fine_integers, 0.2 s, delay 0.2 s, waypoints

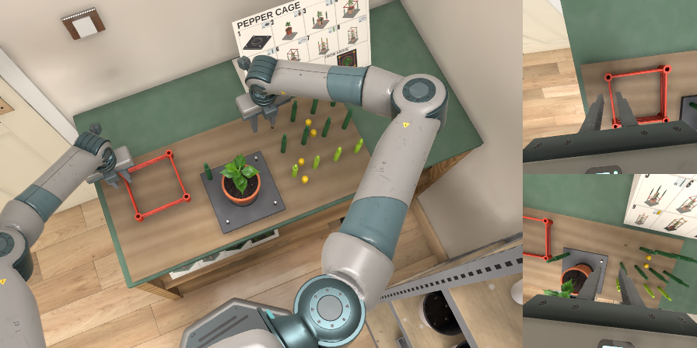R 560 -429 217, 0 1 -100, -13 -99 -1, 41. L 677 -21 81, 0 0 -100, -15 -99 0, 30. Base. Camera 114 -140 1428, 26 -16 -95, -54 -84 0
55986,-42948,21679,-31264,1989,30,4064,67676,-2111,8060,-31320,2361,-4,2977,0,0,0

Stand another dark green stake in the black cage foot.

52444,-48206,16501,-31276,2749,81,4164,67690,-2098,8061,-31319,2360,3,2977,-2,9,-3
